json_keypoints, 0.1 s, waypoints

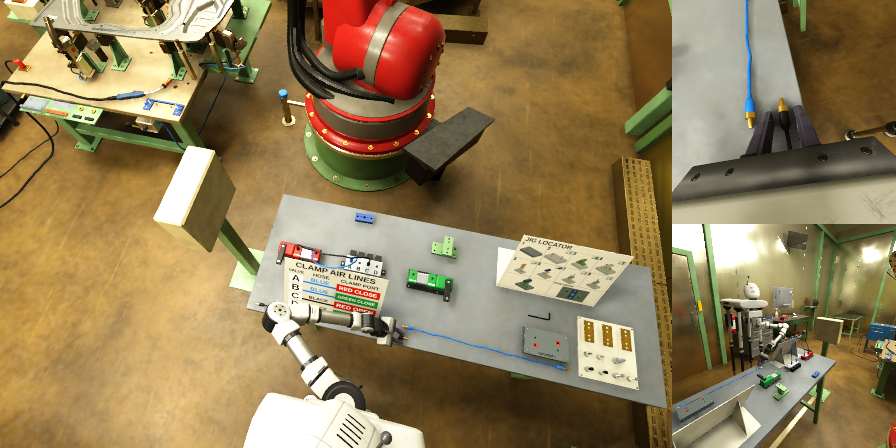R 521 -192 20, -2 -71 -70, -100 2 1, 30. Base. Camera 315 19 1615, 38 10 -92, 22 -98 -2
{"arm": {"points": [523.3, -106.8, 104.3, 546.0, -192.7, 19.9, 496.4, -191.9, 20.4]}, "base": [0.0, 0.0, 0.000]}

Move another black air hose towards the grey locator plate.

{"arm": {"points": [523.4, -106.7, 105.4, 546.4, -192.2, 20.7, 496.8, -191.6, 21.1]}, "base": [0.1, -0.2, 0.000]}
